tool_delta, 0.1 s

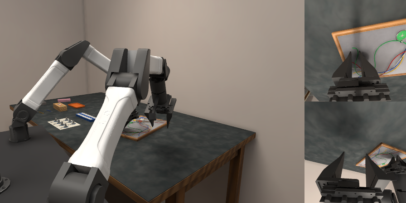R 36 292 842, 15 89 43, -96 2 29, 60. L -150 371 1016, 4 100 -3, 61 0 80, 22. Camera 394, 0 23 97, 100 -1 0

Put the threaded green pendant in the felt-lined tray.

R500500500500500500500 L500503500498500500514
